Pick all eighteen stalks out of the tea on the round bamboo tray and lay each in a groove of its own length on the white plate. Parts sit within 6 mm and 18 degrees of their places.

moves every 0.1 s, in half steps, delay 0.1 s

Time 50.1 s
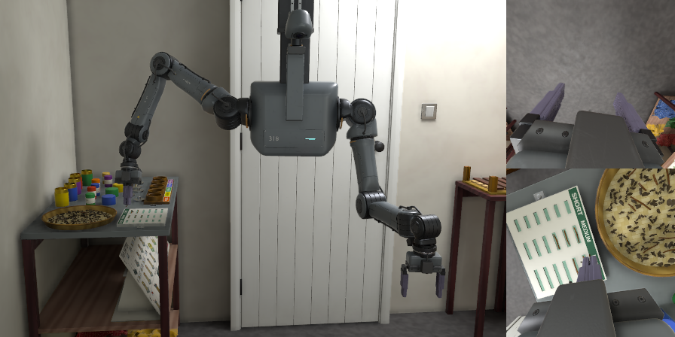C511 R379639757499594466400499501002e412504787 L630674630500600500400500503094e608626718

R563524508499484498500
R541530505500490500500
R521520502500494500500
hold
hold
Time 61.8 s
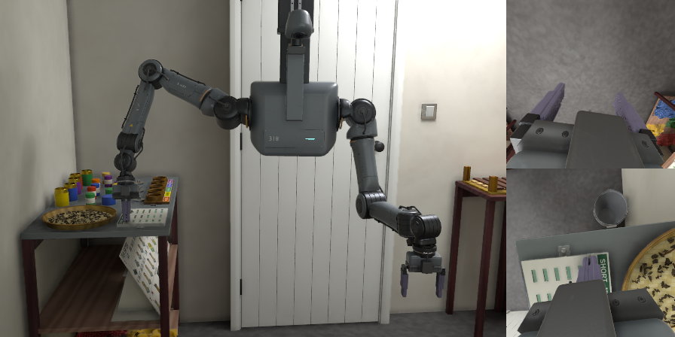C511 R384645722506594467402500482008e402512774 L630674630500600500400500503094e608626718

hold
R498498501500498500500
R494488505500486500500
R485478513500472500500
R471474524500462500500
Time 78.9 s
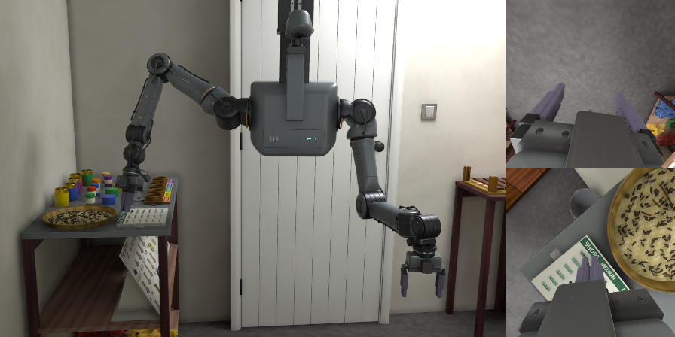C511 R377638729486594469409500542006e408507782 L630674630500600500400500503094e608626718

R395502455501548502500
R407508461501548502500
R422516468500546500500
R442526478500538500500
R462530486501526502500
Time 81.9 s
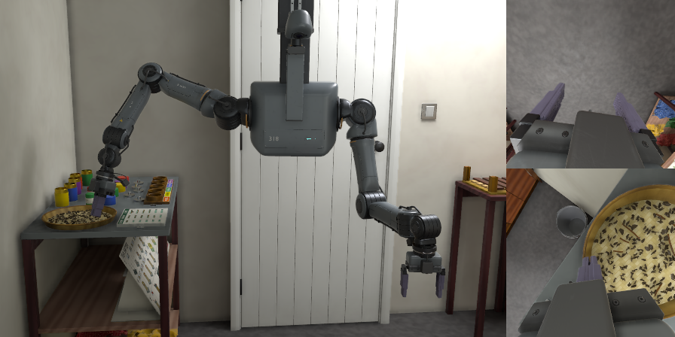C511 R359638717481594472417500556002e402514776 L630674630500600500400500503094e608626718

R586502516500450500500
R583504516499450498500
R575508517499450498500
R564514513500452500500
R547524510500460500500
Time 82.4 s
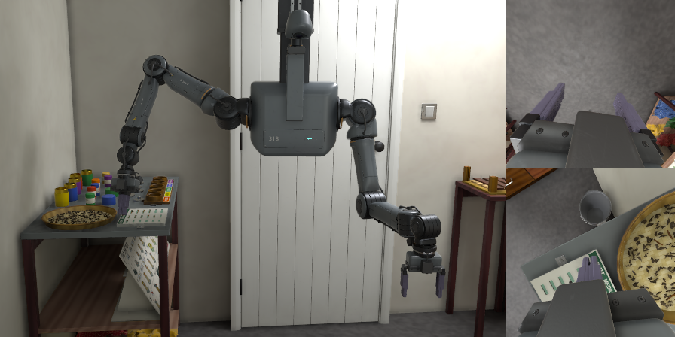C511 R382639722496594466401500512002e406508778 L630674630500600500400500503094e608626718

R532530506502472499500
R515520504500486500500
R504506502500494500500
R500502500
hold
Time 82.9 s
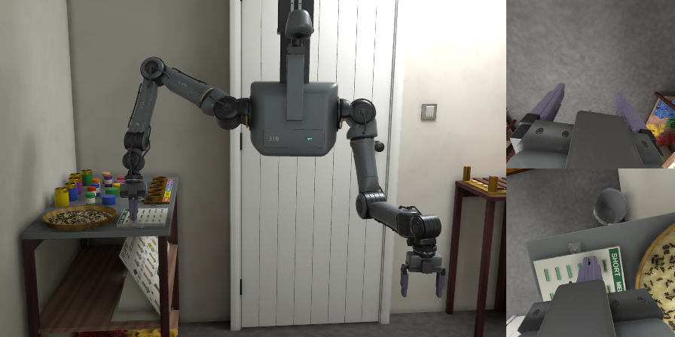C511 R390644724504594466401500489002e404510776 L630674630500600500400500503094e608626718

hold
hold
hold
hold
hold
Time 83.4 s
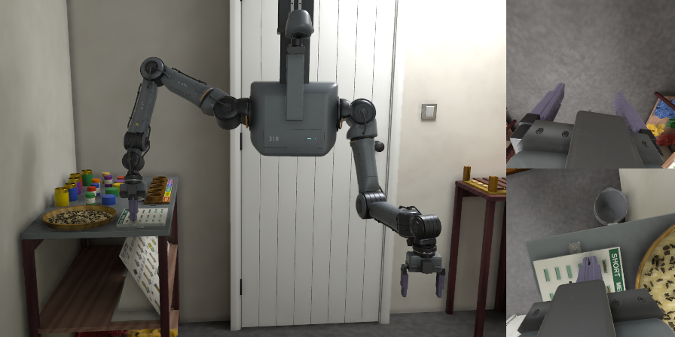C511 R390644724504594466401500488002e404510776 L630674630500600500400500503094e608626718

hold
hold
hold
R500504500
R497506500500500500510
R497504500500500500508
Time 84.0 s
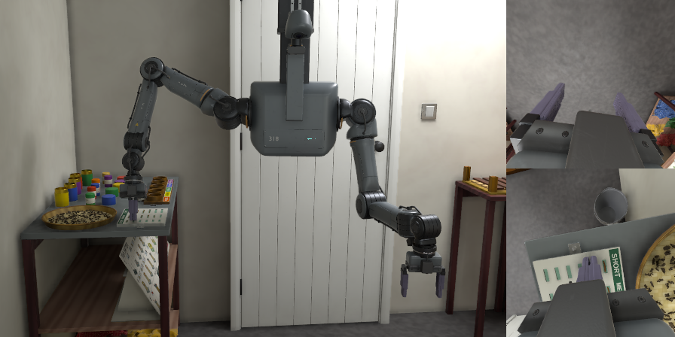C511 R390644724504594466401500489002e404510776 L630674630500600500400500503094e608626718

hold
R500500500
R498498501
R487488499500498500500
R473478497500496500500
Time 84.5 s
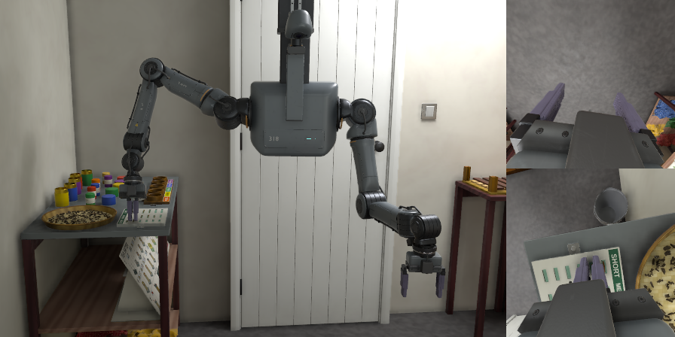C511 R389645724504594466401500488010e403510775 L630674630500600500400500503094e608626718

R449474495500494500500
R425474493500492500500
R402480492500492500500
R390490492500492500500
R386496490500492500500
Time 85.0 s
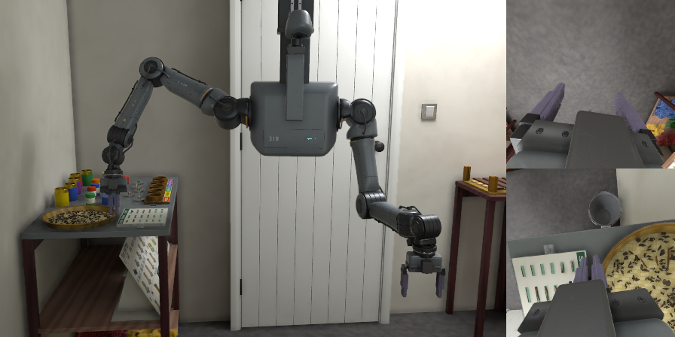C511 R369639722506594466402500482010e403510774 L630674630500600500400500503094e608626718

R387502491500492500500
R399508490500492500500
R415516493501492502500
R438526496500494503500
R459530498498496501500
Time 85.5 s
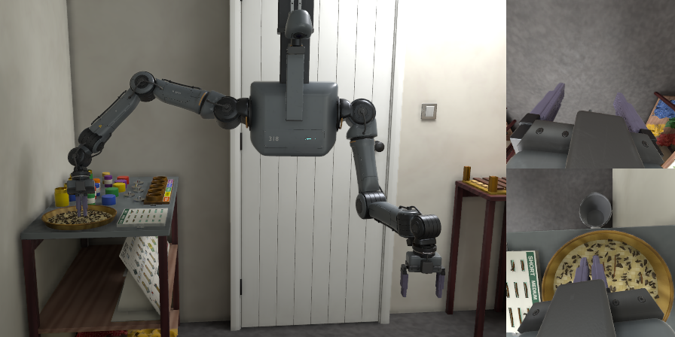C511 R342641719509594467403501474010e396523765 L630674630500600500400500503094e608626718

R482520499
R494508499501500502500
hold
hold
hold
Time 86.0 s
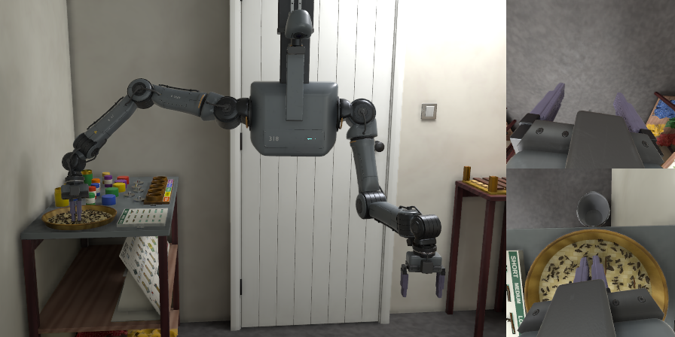C511 R338644719510594467404500473010e394530762 L630674630500600500400500503094e608626718

hold
hold
R498506501
R497514500
R499514498
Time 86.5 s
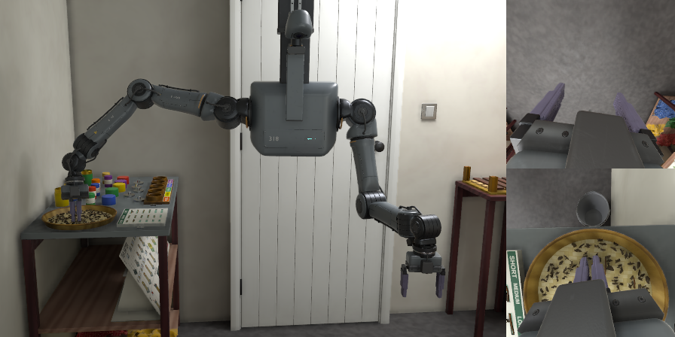C511 R338645719509594467404500473010e394530762 L630674630500600500400500503094e608626718

R500508500500502500490
R498504501
hold
hold
R502498499
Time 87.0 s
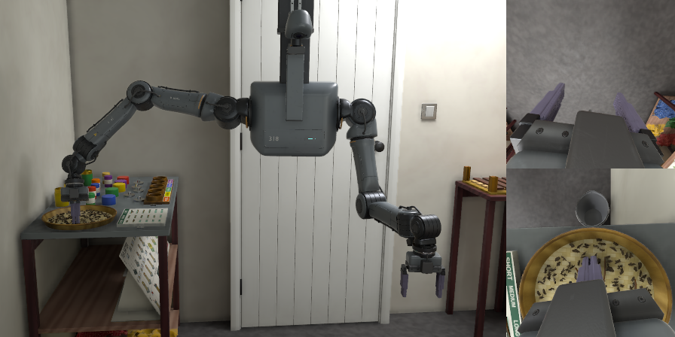C511 R338647719509594467404500474002e393532761 L630674630500600500400500503094e608626718

R507486500
R513472501
R530466503500504500500
R554468505500506500500
R582476507500506500500
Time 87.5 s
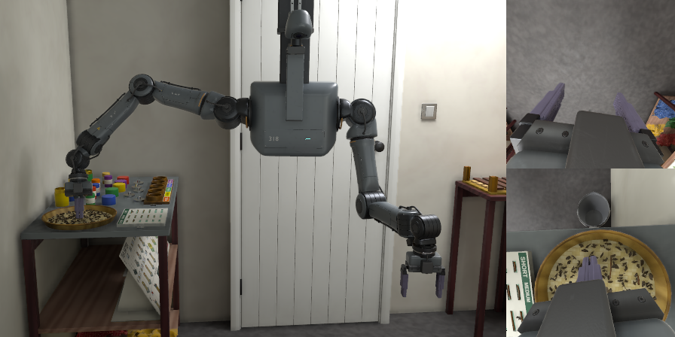C511 R343641720508594467403500476002e395526764 L630674630500600500400500503094e608626718

R604486506499506498500
R614494506499508498500
R613498509500508500500
R613500509502508499500
R610504508500506497500
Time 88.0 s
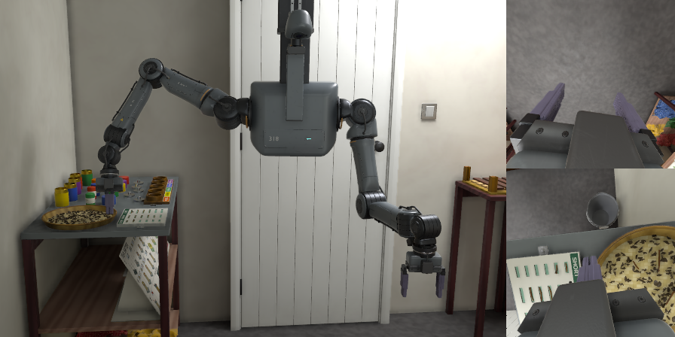C511 R372638722505594466402499483002e403511774 L630674630500600500400500503094e608626718

R599508507499506498500
R584514506499506498500
R561524505500506500500
R538530502500504500500
R520520500
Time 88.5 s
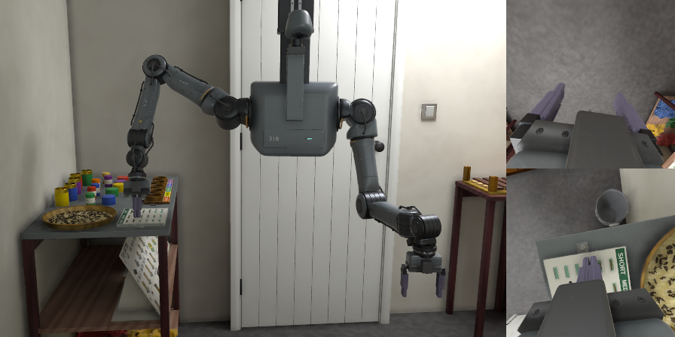C511 R394642724504594466401500489002e406508778 L630674630500600500400500503094e608626718

hold
hold
hold
hold
hold
hold
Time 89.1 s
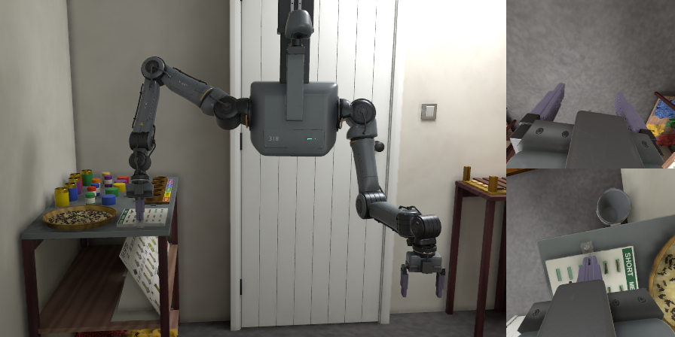C511 R396644724504594466401500489002e405509777 L630674630500600500400500503094e608626718

hold
hold
hold
hold
hold
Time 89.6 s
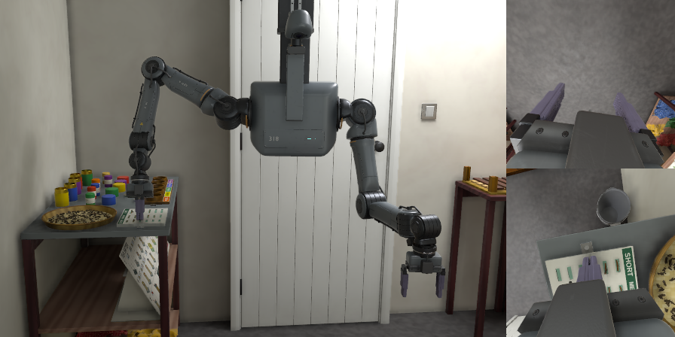C511 R396644724504594466401500489002e405509777 L630674630500600500400500503094e608626718

hold
hold
hold
hold
hold
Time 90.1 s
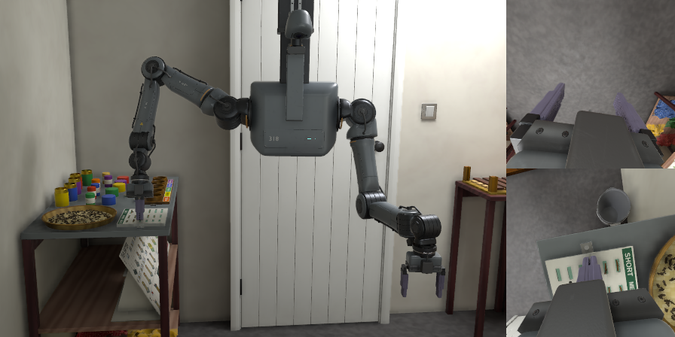C511 R396644724504594466401500489002e405509777 L630674630500600500400500503094e608626718

R498504501500504500500
R497508500500504500510
R497506500500502500508
hold
hold
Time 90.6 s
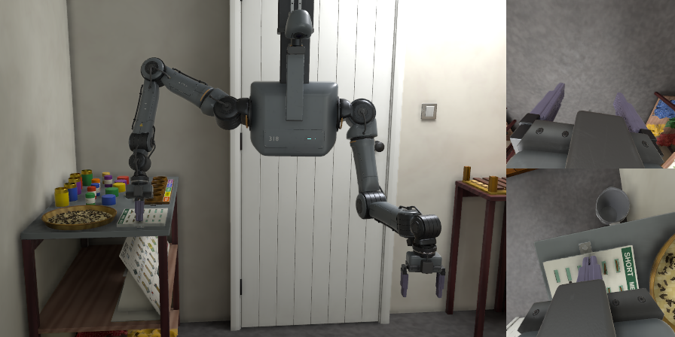C511 R395645724503594466400500491008e404510777 L630674630500600500400500503094e608626718

R500498500500498500500
R495488504500488500500
R489478508500474500500
R477472517500464500500
R467474522500456500500
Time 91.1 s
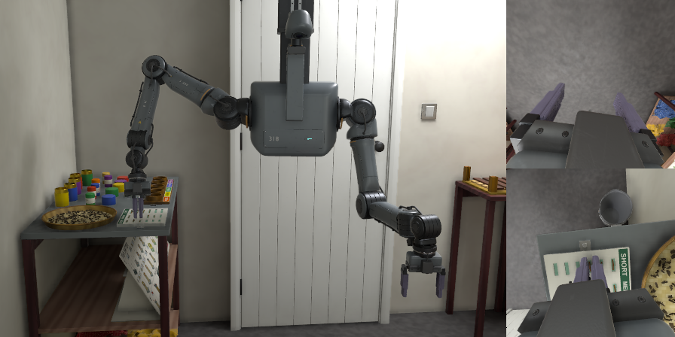C511 R394642725508594467403500478009e405508777 L630674630500600500400500503094e608626718

R456482528500452500500
R448488533500450500500
R446494537500450500500
R446500537500450500500
R444502536500450500500
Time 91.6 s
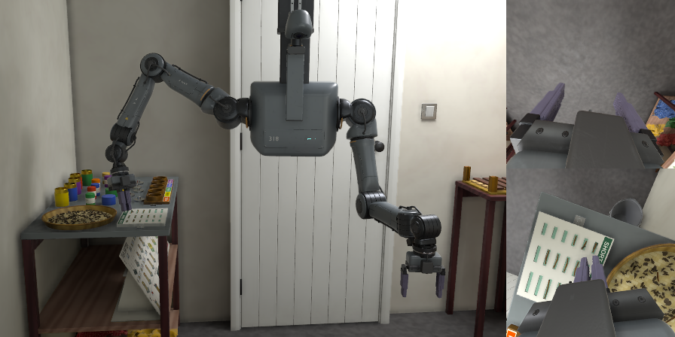C511 R380638734522594474423500436009e405506772 L630674630500600500400500503094e608626718

R444500536500450500500
R444500539500448500500
R444502539500448500500
R443502537500450500500
R444500539501450502500
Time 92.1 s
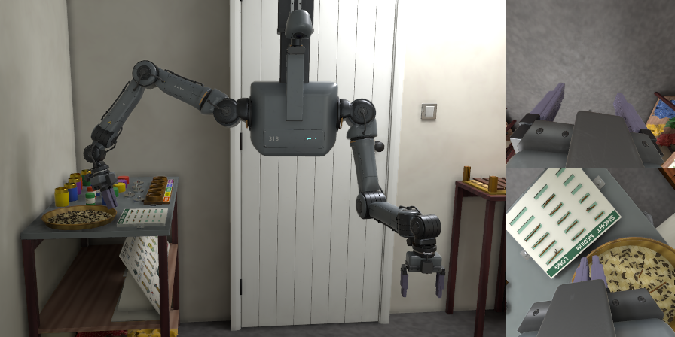C511 R364638744532594487463500407009e399512761 L630674630500600500400500503094e608626718

R442502540501450502500
R442504540500450500500
R449510535500450500500
R457516529498452501500
R468524521498460501500
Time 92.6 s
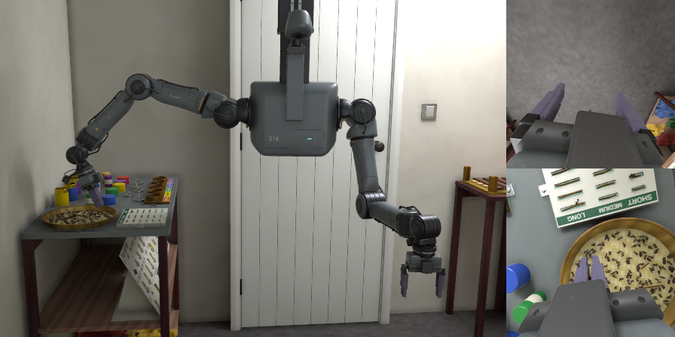C511 R349639754535594503510500401009e395523751 L630674630500600500400500503094e608626718

R478530514501472502500
R490520507501484502500
R497506502
hold
R500500500
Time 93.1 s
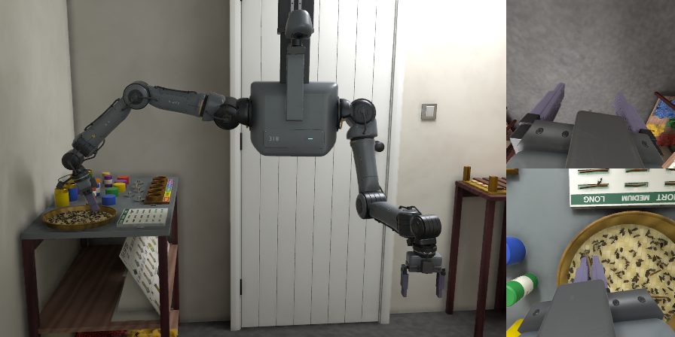C511 R345644757533594510528500404009e393530747 L630674630500600500400500503094e608626718

R502502499500502500500
R502508499500504500500
R500514500500506500500
R500512500
R500508500500502500491
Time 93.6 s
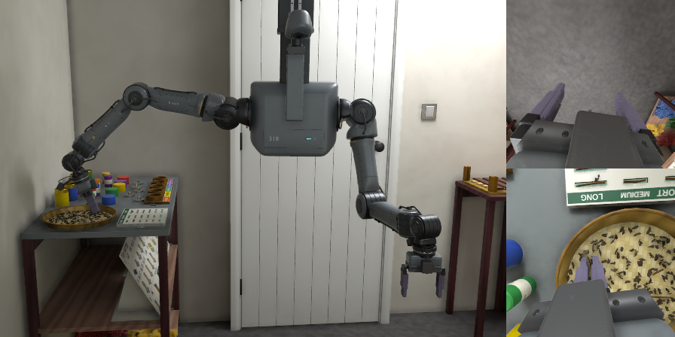C511 R345646757533594509525500403009e393532748 L630674630500600500400500503094e608626718

hold
R499502498
hold
R500502500
hold
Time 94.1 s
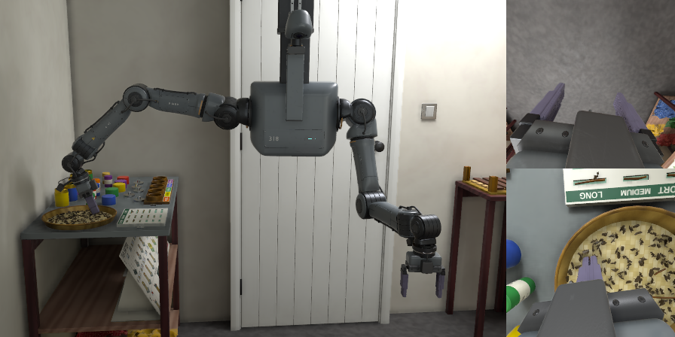C511 R345647757533594508525500403002e392533748 L630674630500600500400500503094e608626718

R503500500
R504486499500504500500
R508472497500512500500
R521466492500526500500
R540468490500542500500
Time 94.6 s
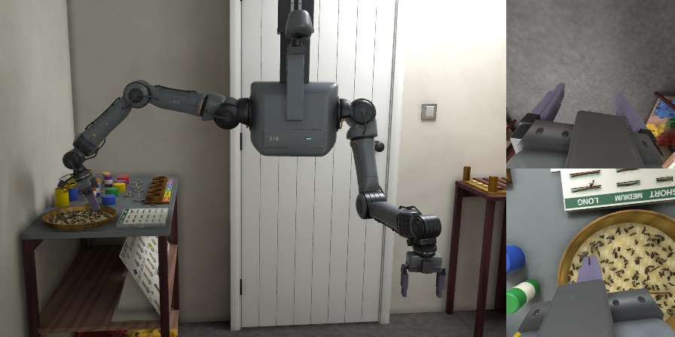C511 R347643756533594506518500402002e393529749 L630674630500600500400500503094e608626718

R561476488502550499500
R575484484500552497500
R581492482499554498500
R581498482500554500500
R579500482500554500500
